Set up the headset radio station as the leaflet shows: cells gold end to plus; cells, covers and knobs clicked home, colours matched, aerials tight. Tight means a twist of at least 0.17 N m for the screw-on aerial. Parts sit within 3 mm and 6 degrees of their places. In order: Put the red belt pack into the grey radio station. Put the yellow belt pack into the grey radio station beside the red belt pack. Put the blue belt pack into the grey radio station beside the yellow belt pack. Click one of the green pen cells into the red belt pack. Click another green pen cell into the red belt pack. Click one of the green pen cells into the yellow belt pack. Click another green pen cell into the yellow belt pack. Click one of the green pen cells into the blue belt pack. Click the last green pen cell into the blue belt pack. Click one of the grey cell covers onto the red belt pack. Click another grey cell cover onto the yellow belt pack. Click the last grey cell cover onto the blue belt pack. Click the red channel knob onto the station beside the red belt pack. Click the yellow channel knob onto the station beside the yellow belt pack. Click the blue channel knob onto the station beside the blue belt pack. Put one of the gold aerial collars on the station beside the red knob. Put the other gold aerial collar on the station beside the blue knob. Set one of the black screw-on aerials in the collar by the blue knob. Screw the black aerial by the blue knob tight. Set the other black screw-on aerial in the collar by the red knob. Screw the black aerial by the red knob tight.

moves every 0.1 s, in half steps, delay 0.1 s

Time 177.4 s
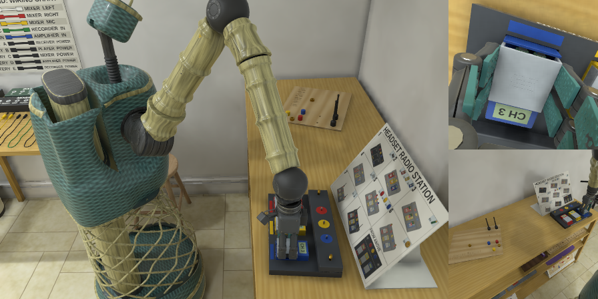C535 R535713431501600500510500600055e500568507

R497516501
hold
hold
R498506499
R498500499500500500510
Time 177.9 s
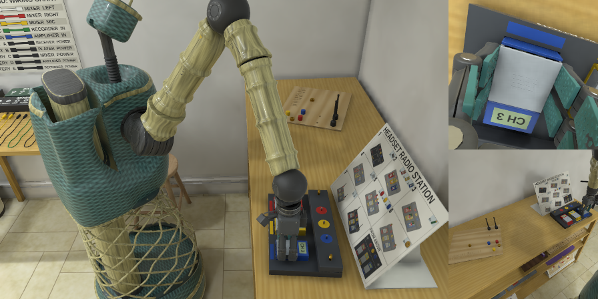C535 R535713431501600500509500600055e500568507

hold
hold
R499498502
hold
